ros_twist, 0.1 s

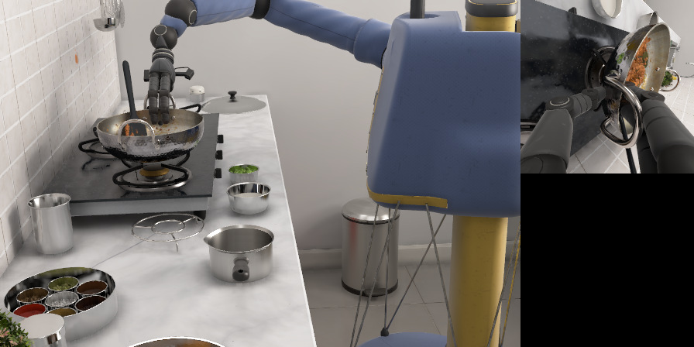R 707 219 206, -16 70 -70, -16 68 71, 0, tips 0 -13 176, 15 9 178, -15 8 177. Base. Camera 43 1925 658, 22 -92 -32, -98 -22 -4

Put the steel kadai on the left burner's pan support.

twist: {linear: {x: 0.007, y: 0.005, z: -0.038}, angular: {x: 0.00, y: 0.00, z: 0.00}}
gripper: {position: 0.000}
thumb: {thumb_x: 0.000, thumb_y: 0.000, thumb_z: 0.000}
index: {index_x: 0.000, index_y: 0.000, index_z: 0.000}
middle: {middle_x: 0.000, middle_y: 0.000, middle_z: 0.000}
cmd_vel: {linear: {x: 0.000, y: 0.000}, angular: {z: 0.00}}
